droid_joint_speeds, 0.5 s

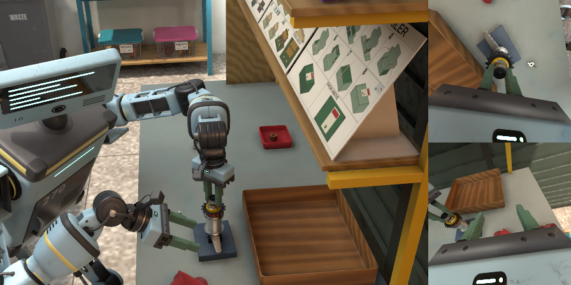R joints 107 41 -56 106 63 -62 -154, 635 -119 229, 70 51 -50, 58 -81 -1, 70. L joints 136 18 -93 73 -75 97 -45, 576 95 167, 0 0 -100, -98 18 0, 24. Torso joints 382. Base. Camera 1126 -899 1062, -41 74 -53, 88 47 -1

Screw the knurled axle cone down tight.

[0.00, 0.00, 0.00, 0.00, 0.00, 0.00, 0.00, 0.36, -0.11, 0.01, 0.18, 0.00, -0.12, 0.10, -2.12, 0.83, 0.000, 0.000, 0.000, 0.000]
